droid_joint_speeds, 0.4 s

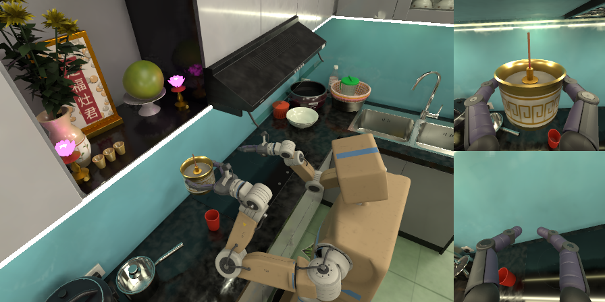R joints 43 2 -18 113 -3 -77 132, 602 -160 356, 96 16 -23, 5 -90 -43, 25, tips 0 -21 146, 0 21 147. L joints 80 20 -32 124 42 -109 86, 505 249 575, 100 -2 -5, -2 -100 0, 101, tips 0 60 147, 0 -57 147. Torso joints 500. Camera -4 722 1219, 49 -60 -63, -82 -57 -8

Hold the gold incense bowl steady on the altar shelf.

[-0.02, -0.37, 0.25, -0.02, -0.64, 0.29, -0.32, 0.80, 0.000, 0.000, 0.000, 0.000, 0.000, 0.000, -0.69, -0.13, -0.06, 0.30, 0.34, 0.46, -0.36, 0.32, 0.000, 0.000, 0.000, 0.000, 0.000, 0.000, -0.004]
